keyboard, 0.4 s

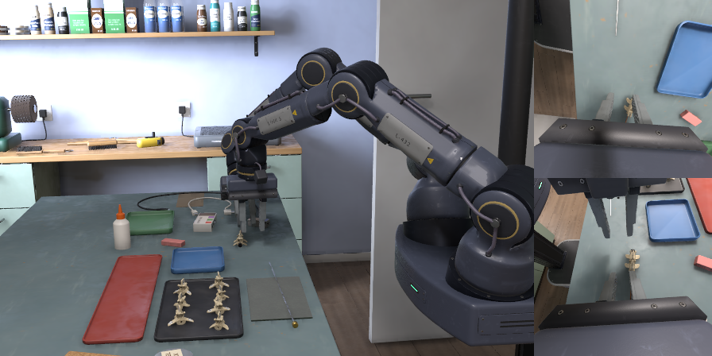R -58 459 1466, 11 74 -66, -99 0 -16, 22. L -41 441 1375, -1 100 6, -99 0 -16, 32. Base. Camera 499, 0 23 97, 100 2 0

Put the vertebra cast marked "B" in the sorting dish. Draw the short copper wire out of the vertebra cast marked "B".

R> r22 s3 k3 l1
